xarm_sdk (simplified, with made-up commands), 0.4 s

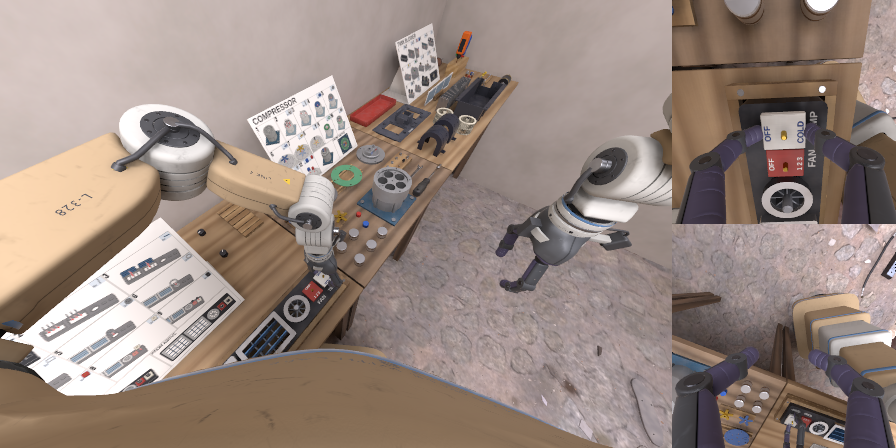R 297 -303 250, 0 0 -100, -98 21 0, 50, tips 0 -34 146, 0 33 146. L 328 58 56, 0 -1 -100, -57 -82 1, 38, tips 0 27 146, 0 -27 146. Base. Camera 89 3 646, 58 5 -81, 8 -100 0
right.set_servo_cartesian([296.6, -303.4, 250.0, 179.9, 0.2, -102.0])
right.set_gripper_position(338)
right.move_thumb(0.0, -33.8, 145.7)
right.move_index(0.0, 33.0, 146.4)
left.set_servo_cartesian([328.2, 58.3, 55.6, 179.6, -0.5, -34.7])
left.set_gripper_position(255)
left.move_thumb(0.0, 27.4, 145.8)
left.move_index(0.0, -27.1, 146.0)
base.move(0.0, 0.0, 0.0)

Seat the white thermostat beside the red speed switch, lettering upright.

right.set_servo_cartesian([296.9, -303.1, 250.1, 179.9, 0.1, -102.0])
right.set_gripper_position(341)
right.move_thumb(0.0, -34.0, 145.7)
right.move_index(0.0, 33.3, 146.4)
left.set_servo_cartesian([328.6, 58.7, 52.9, 179.2, -0.8, -34.7])
left.set_gripper_position(156)
left.move_thumb(0.0, 9.7, 139.8)
left.move_index(0.0, -2.7, 137.6)
